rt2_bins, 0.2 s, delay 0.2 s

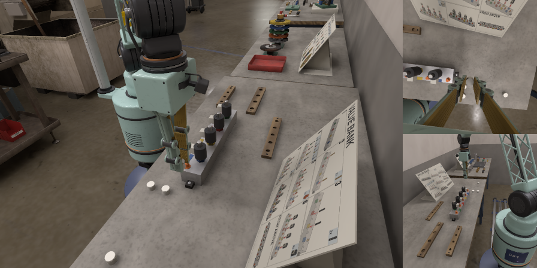R -480 -477 177, -3 -1 -100, -100 0 3, 24. Base. Camera -866 -736 582, 72 36 -59, 40 -91 -7

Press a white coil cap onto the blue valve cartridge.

0 165 130 126 128 128 128 255 128 128 128
